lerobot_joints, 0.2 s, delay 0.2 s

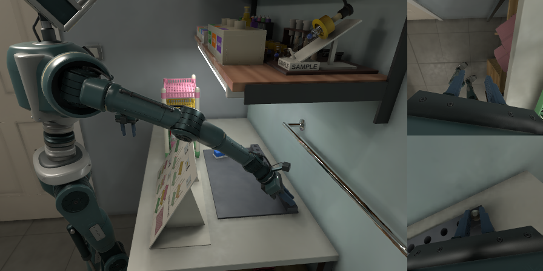R joints 68 41 -120 38 49 -28 -86, 612 -575 46, 51 -51 -70, -71 -71 0, 20. L joints 32 62 -64 117 -125 78 98, 331 270 62, 0 0 -100, 70 -71 0, 46. Torso joints 501. Base. Camera -88 -990 670, 53 73 -44, 81 -59 0
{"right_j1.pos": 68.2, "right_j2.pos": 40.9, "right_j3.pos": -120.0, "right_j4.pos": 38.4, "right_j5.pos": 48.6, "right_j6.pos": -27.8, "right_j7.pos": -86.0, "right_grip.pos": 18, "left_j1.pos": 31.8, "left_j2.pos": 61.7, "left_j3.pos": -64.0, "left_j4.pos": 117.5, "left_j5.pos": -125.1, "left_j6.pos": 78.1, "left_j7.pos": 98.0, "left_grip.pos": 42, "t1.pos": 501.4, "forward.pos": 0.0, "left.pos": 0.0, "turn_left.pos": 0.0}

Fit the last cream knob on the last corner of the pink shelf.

{"right_j1.pos": 71.3, "right_j2.pos": 43.8, "right_j3.pos": -120.0, "right_j4.pos": 43.8, "right_j5.pos": 47.2, "right_j6.pos": -30.3, "right_j7.pos": -85.7, "right_grip.pos": 0, "left_j1.pos": 31.8, "left_j2.pos": 61.7, "left_j3.pos": -64.0, "left_j4.pos": 117.5, "left_j5.pos": -125.1, "left_j6.pos": 78.1, "left_j7.pos": 98.0, "left_grip.pos": 42, "t1.pos": 501.5, "forward.pos": 0.0, "left.pos": -0.2, "turn_left.pos": 0.0}
